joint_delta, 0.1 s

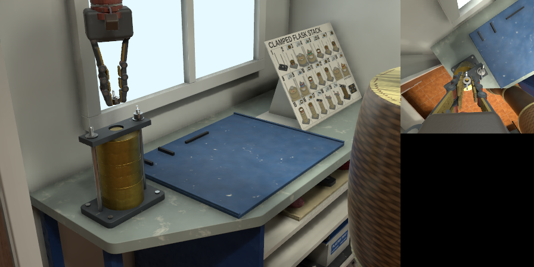R joints -26 31 28 74 -1 46 52, 636 289 262, 1 0 -100, -43 -90 0, 18. Torso joints 445. Base. Camera -200 819 568, 68 -63 -38, -69 -73 -3

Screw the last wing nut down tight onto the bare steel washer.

R459519493481506510486482 B500500500
